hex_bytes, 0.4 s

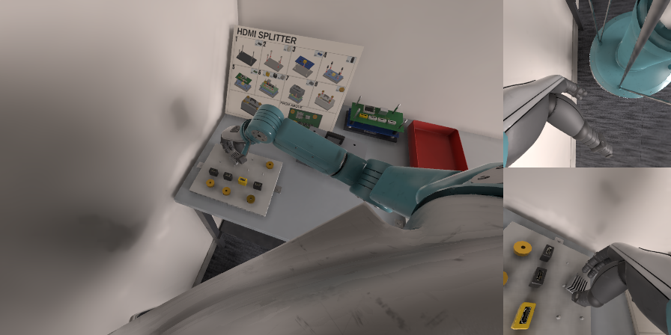R -54 532 394, 0 100 0, -73 0 68, 41, tips 15 19 125, 21 75 125, 4 74 125. L -203 834 -239, 31 70 -64, 28 -71 -65, 96, tips 15 12 123, 21 -106 124, 4 -106 125. Base. Head -26 57. Camera 1430, 0 84 54, 100 0 0

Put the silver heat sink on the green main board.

8018038B5800800800926800800800800800800800800800800800800800800800000800800800800800800800800800800800800800800
